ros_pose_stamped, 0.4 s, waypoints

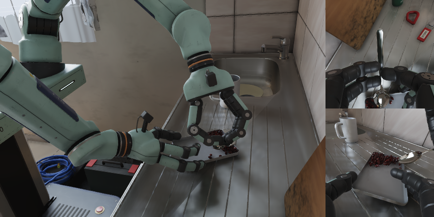R 696 -37 33, 63 65 -42, 72 -70 0, 86, tips 0 -59 176, 15 31 176, -15 67 177. L 809 -100 102, 35 -42 -84, -88 -46 -14, 0, tips 0 13 159, 15 -8 160, -15 -8 160. Camera 865 -605 469, -32 82 -47, 94 31 -11
right_pose: {position: {x: 0.6955, y: -0.0371, z: 0.0330}, orientation: {x: -0.775, y: -0.329, z: -0.497, w: 0.209}}
right_gripper: {position: 0.0860}
right_thumb: {thumb_x: 0.0000, thumb_y: -0.0592, thumb_z: 0.1763}
right_index: {index_x: 0.0152, index_y: 0.0314, index_z: 0.1757}
right_middle: {middle_x: -0.0152, middle_y: 0.0672, middle_z: 0.1772}
left_pose: {position: {x: 0.8090, y: -0.1003, z: 0.1023}, orientation: {x: 0.809, y: -0.515, z: 0.270, w: 0.085}}
left_gripper: {position: 0.0000}
left_thumb: {thumb_x: 0.0000, thumb_y: 0.0133, thumb_z: 0.1587}
left_index: {index_x: 0.0152, index_y: -0.0083, index_z: 0.1603}
left_middle: {middle_x: -0.0152, middle_y: -0.0078, middle_z: 0.1598}

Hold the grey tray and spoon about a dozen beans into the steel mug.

right_pose: {position: {x: 0.6955, y: -0.0372, z: 0.0370}, orientation: {x: -0.779, y: -0.309, z: -0.491, w: 0.237}}
right_gripper: {position: 0.0699}
right_thumb: {thumb_x: 0.0000, thumb_y: -0.0367, thumb_z: 0.1744}
right_index: {index_x: 0.0152, index_y: 0.0315, index_z: 0.1756}
right_middle: {middle_x: -0.0152, middle_y: 0.0277, middle_z: 0.1743}
left_pose: {position: {x: 0.8096, y: -0.1023, z: 0.0923}, orientation: {x: 0.813, y: -0.519, z: 0.248, w: 0.091}}
left_gripper: {position: 0.0005}
left_thumb: {thumb_x: 0.0000, thumb_y: 0.0115, thumb_z: 0.1579}
left_index: {index_x: 0.0152, index_y: -0.0075, index_z: 0.1604}
left_middle: {middle_x: -0.0152, middle_y: -0.0056, middle_z: 0.1584}
